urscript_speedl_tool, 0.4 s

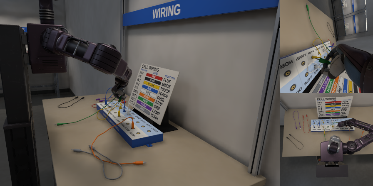R -93 309 1060, 33 87 36, -75 1 66, 3, tips 14 27 90, 15 47 91, 6 38 53, -9 37 46, -19 36 42. Base. Camera 481, 1 25 97, 100 -3 0

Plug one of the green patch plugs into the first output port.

speedl(in_tool([-0.076, -0.137, 0.088, 0.23, -0.66, 0.27]), a=5)
rq_move(255)
set_thumb([0.001, 0.006, -0.002])
set_index([0.002, -0.004, -0.002])
set_middle([0.000, 0.000, 0.000])
set_ring([0.000, 0.000, 0.000])
set_little([0.000, 0.000, 0.000])
set_base([0.000, 0.000, 0.000])
